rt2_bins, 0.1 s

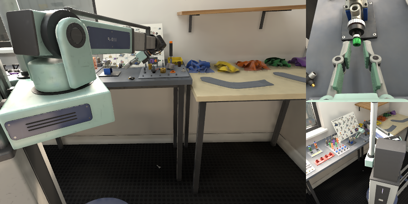R 391 469 901, -77 37 -53, 48 87 -9, 22. Base. Camera 68 -543 1161, 39 81 -44, 89 -45 -5

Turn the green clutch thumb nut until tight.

0 128 128 128 120 110 130 196 128 128 128
